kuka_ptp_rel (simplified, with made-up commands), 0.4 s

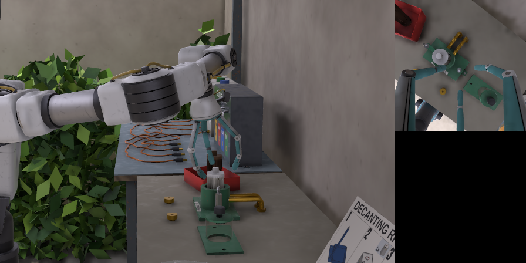R joints 107 35 -88 95 -88 85 -32, 585 -41 997, 22 12 -97, 6 -99 -11, 83, tips 0 -48 199, 41 24 199, -41 24 199. Torso joints 280. Camera 263 -1552 1377, 17 97 -18, 98 -18 0

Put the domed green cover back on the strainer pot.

PTP_REL {A1 0.25, A2 7.23, A3 -1.71, A4 -2.26, A5 3.28, A6 6.74, A7 -18.04}
GRIP(83.8)
